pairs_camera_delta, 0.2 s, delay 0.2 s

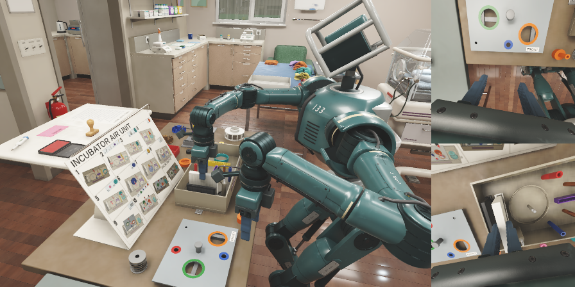R -41 104 930, -1 89 45, 24 -43 87, 13. L 84 198 665, -2 89 45, 42 -40 81, 60. Base. Camera 630, 2 -89 -45

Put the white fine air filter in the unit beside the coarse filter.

R: position x=+1 y=+5 z=+3 rotation rx=-0.2 ry=-0.1 rz=+0.2 grip=-5 | L: position x=+0 y=+0 z=+0 | base forward=+0 left=+0 turn_left=+0.0
